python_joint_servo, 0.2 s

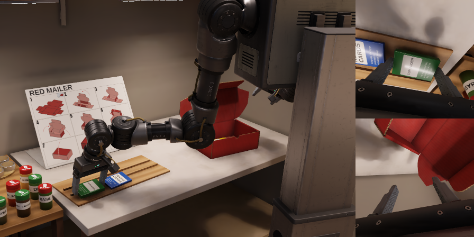R joints 8 10 -42 120 62 -70 7, 515 -160 220, 75 6 -66, 28 87 40, 76. L joints 14 -4 81 96 13 -85 -69, 259 595 33, 26 12 -96, -42 91 0, 89. Torso joints 926. Base. Camera -1029 741 741, 89 -30 -34, -31 -95 5
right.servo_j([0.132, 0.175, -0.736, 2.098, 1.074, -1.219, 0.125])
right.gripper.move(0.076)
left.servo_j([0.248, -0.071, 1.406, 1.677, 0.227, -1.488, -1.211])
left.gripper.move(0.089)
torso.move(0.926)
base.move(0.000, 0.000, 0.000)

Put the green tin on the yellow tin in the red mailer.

right.servo_j([0.131, 0.177, -0.735, 2.100, 1.071, -1.219, 0.128])
left.servo_j([0.189, -0.093, 1.279, 1.829, 0.261, -1.610, -1.125])
left.gripper.move(0.078)
